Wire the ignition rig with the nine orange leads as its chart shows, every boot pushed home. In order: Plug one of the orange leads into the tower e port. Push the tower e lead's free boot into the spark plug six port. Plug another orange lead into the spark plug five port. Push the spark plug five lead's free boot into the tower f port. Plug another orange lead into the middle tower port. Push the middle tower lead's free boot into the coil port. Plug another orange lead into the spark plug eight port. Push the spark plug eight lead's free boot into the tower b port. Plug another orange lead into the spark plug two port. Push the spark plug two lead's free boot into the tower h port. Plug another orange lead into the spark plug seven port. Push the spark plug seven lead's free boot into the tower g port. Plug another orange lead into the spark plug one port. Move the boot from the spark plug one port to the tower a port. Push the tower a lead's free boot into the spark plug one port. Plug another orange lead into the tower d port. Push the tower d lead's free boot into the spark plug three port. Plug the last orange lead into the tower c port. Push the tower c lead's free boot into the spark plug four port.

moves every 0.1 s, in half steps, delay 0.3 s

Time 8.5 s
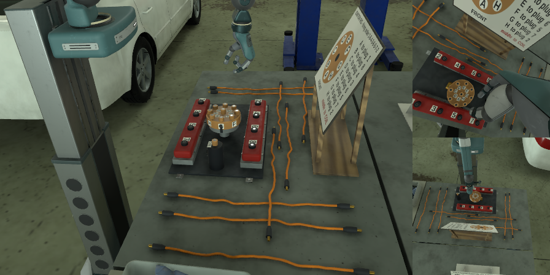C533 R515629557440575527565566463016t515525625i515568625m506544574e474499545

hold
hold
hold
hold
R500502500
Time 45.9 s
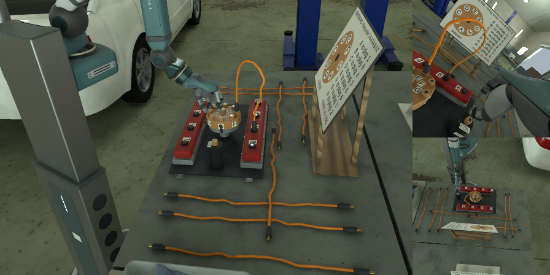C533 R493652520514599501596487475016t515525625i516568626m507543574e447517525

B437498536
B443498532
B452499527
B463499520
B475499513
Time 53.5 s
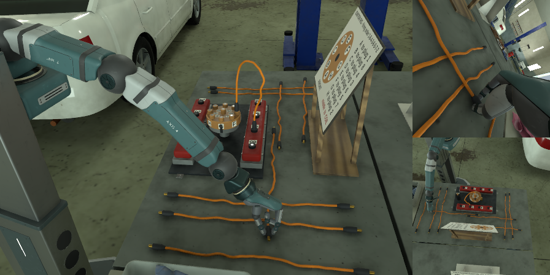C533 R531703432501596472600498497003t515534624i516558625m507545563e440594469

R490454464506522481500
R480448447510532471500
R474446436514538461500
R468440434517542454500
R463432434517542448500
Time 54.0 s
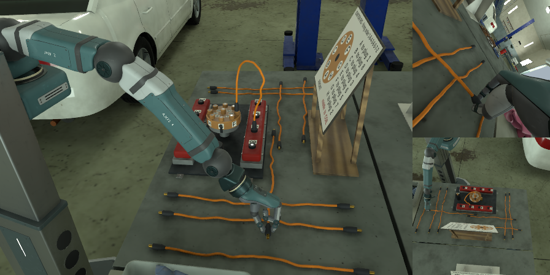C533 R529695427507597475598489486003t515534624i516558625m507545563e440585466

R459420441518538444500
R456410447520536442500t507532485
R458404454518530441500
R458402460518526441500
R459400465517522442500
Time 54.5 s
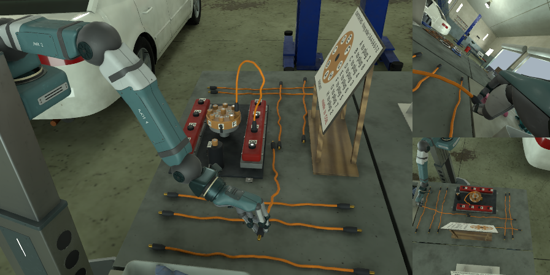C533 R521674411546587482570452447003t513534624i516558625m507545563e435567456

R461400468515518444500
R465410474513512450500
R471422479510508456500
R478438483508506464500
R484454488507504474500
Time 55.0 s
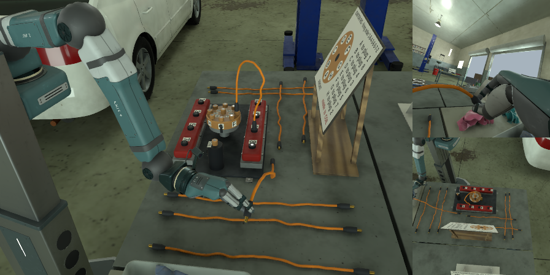C533 R511647402579558481530436429003t514534624i516558625m507545563e430556452

R493476493503502484500
R497490497
Rt509532485i506470485
hold
hold
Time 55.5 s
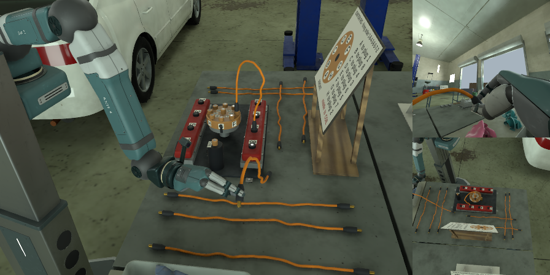C533 R508637400589542481515435425002t513534624i516558625m507545563e428554450

hold
hold
hold
hold
R500500500
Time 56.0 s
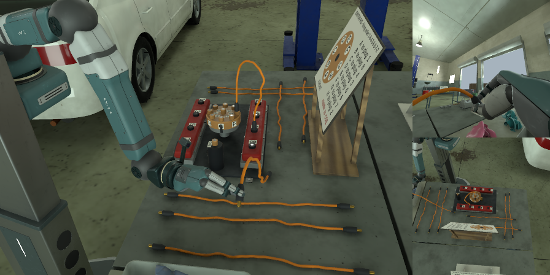C533 R508636400589542481515435425003t515534624i516558625m507545563e428554450

hold
hold
hold
hold
hold
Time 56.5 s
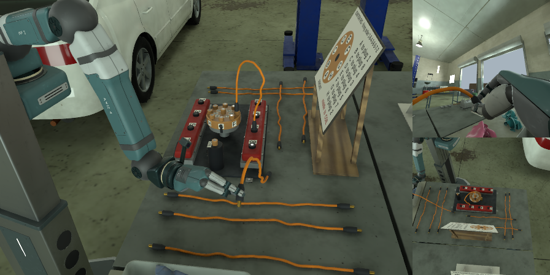C533 R508636400589542481515435425003t515534624i516558625m507545563e428554450

hold
hold
hold
hold
hold
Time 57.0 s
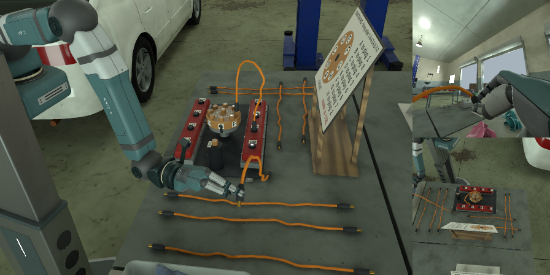C533 R508636400589542481515435425003t516534624i516558625m507545563e428554450

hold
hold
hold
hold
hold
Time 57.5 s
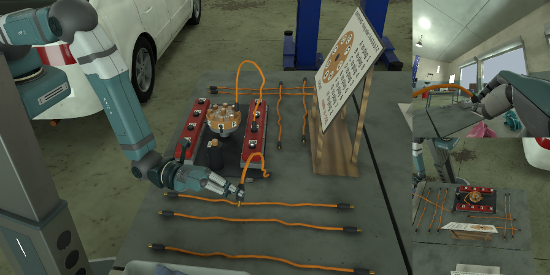C533 R508636400589542481515435425003t516534624i516558625m507545563e428554450

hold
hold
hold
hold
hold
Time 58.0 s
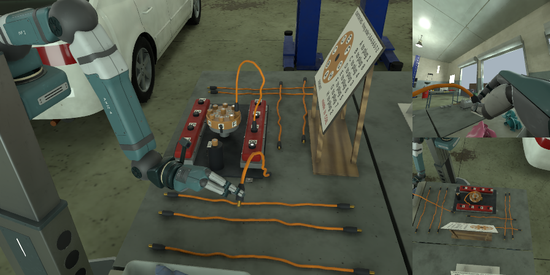C533 R508636400589542481515435425003t517534624i516558625m507545563e428554450

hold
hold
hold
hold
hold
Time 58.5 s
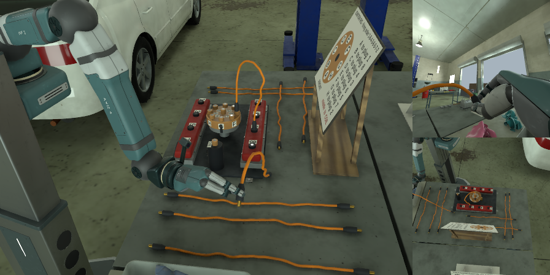C533 R508636400589542481515435425003t517534624i516558625m507545563e428554450

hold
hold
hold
Rt503532485
hold
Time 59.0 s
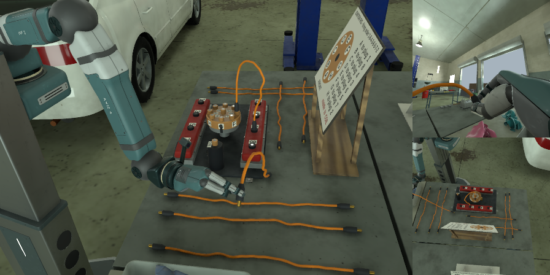C533 R508636400589542481515435425003t517534624i516559625m507545563e428554450

hold
hold
hold
hold
hold
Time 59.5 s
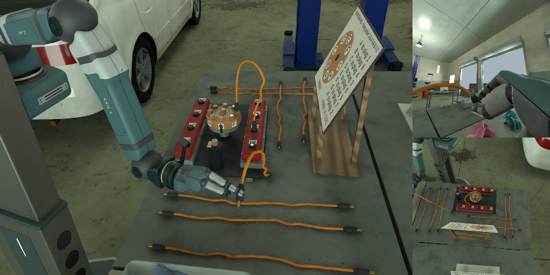C533 R508636400589542481515435425003t516534624i516559625m507545563e428554450

hold
hold
hold
hold
hold
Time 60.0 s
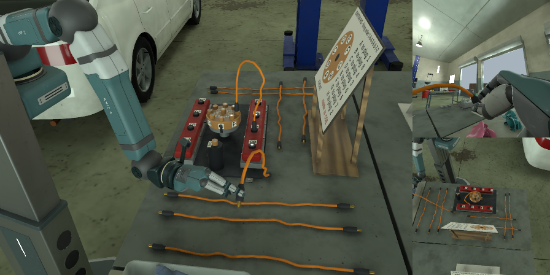C533 R508636400589542481515435425002t515534624i516559625m507545563e428554450

hold
hold
hold
R487492502504500501500
R475484504509502502500
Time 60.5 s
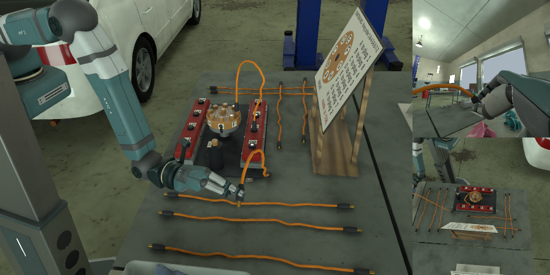C533 R508636400589542481515435425002t515534624i516559625m507545563e428554450

R457476509511504502500
R443472513509504505500
R427466518502506510500
R412464523495506514500
R395468530484506523500
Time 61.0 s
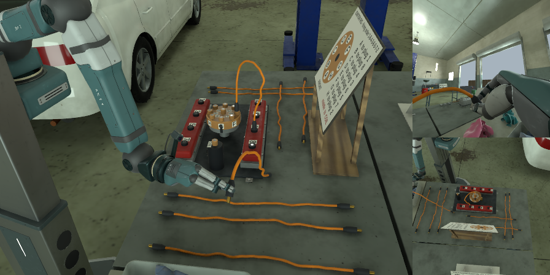C533 R502633401588545482514440421002t515534624i516559625m507545563e426548450

R384472536473506533500
R383484540463504542500t507531485i506469484
R389496546459502549500
R405516552463496556500
R421532558474492562500
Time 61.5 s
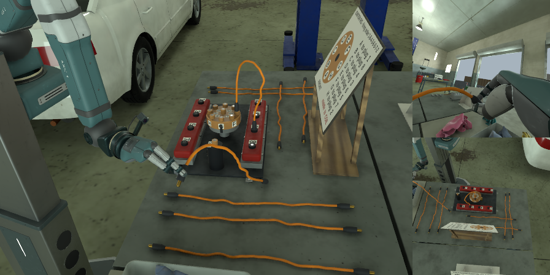C533 R472625409573560468526432431002t515534624i516559625m507545563e414527453

R451554566493484564500
R478570575513480560500
R503578583528478552500
R520576591536480543500
R529570599537484531500
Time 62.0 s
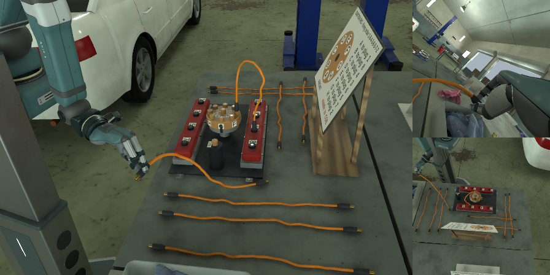C533 R454634422543582461562442446002t516534624i516559625m507545563e410520456

R530562607534486522500
R526552615528486511500
R522544622521486503500
R517538628518486495500
R515532629518484489500
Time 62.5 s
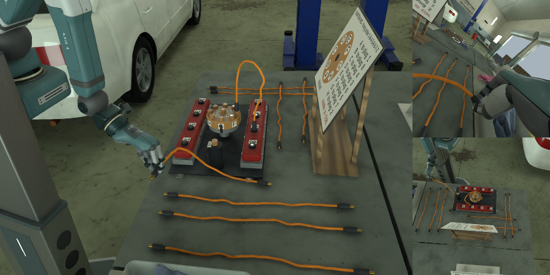C533 R459655451519598494583481448002t516534624i516559625m507545563e419521468

R511528631516484485500
R508524631518484483500
R507522633519484479500
R508520631521484476500
R510518633526484475500
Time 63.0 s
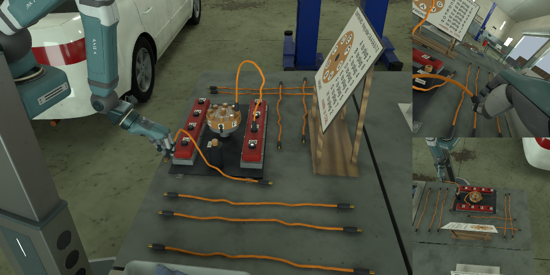C533 R462663483526596511588481457002t516534624i516559625m507545563e433531484

R510516633531484474500
R508516631538486475500
R511518628544488475500
R518520627553490477500
R522522622557492481500
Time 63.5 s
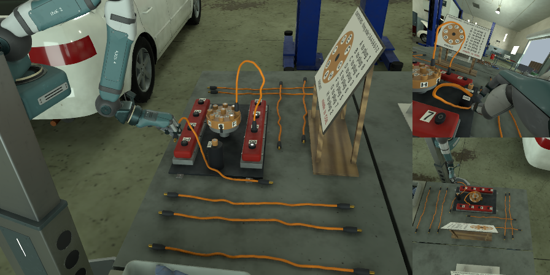C533 R465667517542583538589472463002t517534624i516559625m507545563e443549507

R521526608559494486500
R520528591556496491500t502530486
R518532570548496495500
R514534550538498497500
R510532528524498497500t499530486
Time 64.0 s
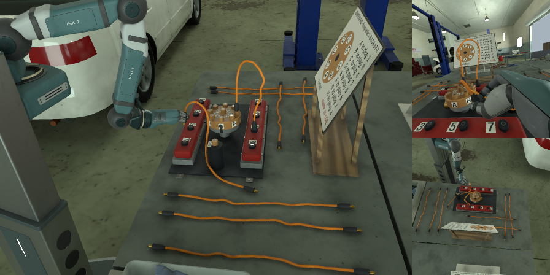C533 R471672547549549572587479456002t520535624i516559625m507545563e443570527

R505526512511500499500
R502514504
hold
R500500500500500500500
Rt498530486i506468483
